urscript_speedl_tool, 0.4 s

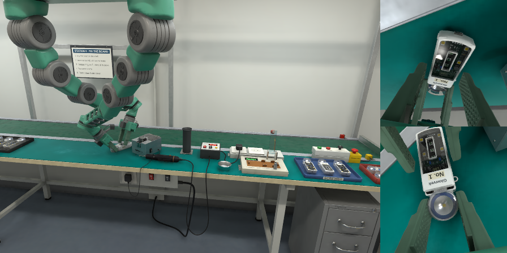R -430 587 1338, 40 80 45, 75 0 -66, 36. L -395 566 1378, -27 91 -32, 74 -2 -67, 49. Base. Camera 599, 1 31 95, 100 -2 0

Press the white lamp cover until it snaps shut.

speedl(in_tool([0.000, 0.000, 0.000, 0.00, 0.00, 0.00]), a=5) # right
rq_move(255) # right
speedl(in_tool([-0.012, 0.001, -0.005, 0.03, -0.22, -0.02]), a=5) # left
rq_move(135) # left
set_base([0.000, 0.000, 0.000])
